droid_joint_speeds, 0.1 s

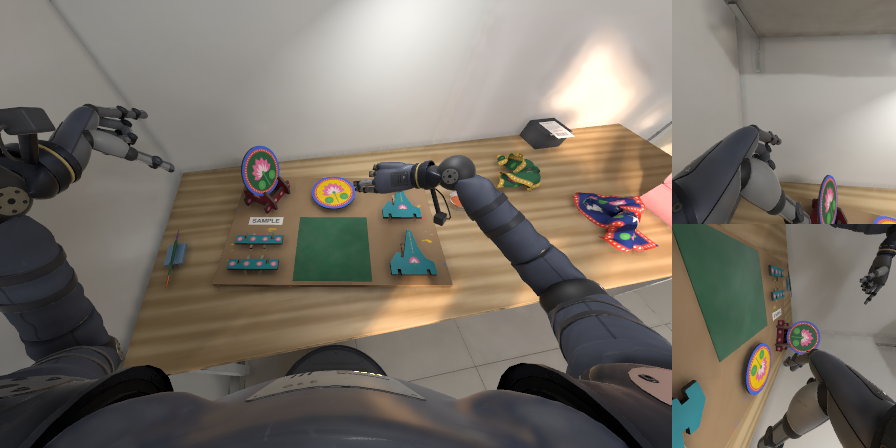R joints 35 39 -36 103 74 -52 -84, 593 -122 150, 72 16 -67, -19 98 2, 96, tips 15 -12 123, 23 106 124, 6 106 125, -10 40 66, -21 39 60. L joints 14 36 26 139 43 -82 53, 488 333 367, 63 -42 -65, -76 -50 -41, 72, tips 15 12 123, 16 -105 124, 6 -44 74, -10 -40 66, -21 -39 60. Torso joints 715. Camera 123 0 615, 58 0 -82, 0 -100 0

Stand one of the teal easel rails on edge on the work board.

[0.08, -0.07, 0.16, -0.32, 0.88, -0.51, -0.34, 0.00, 0.000, 0.000, 0.000, 0.000, 0.000, 0.000, 0.000, 0.000, 0.000, 0.000, 0.000, 0.000, 0.000, 0.000, 0.000, -0.01, -0.01, 0.00, 0.00, 0.00, 0.01, -0.01, 0.25, 0.000, 0.000, 0.000, 0.000, 0.000, 0.000, 0.000, 0.000, 0.000, 0.000, 0.000, 0.000, 0.000, 0.000, 0.000, 0.002]
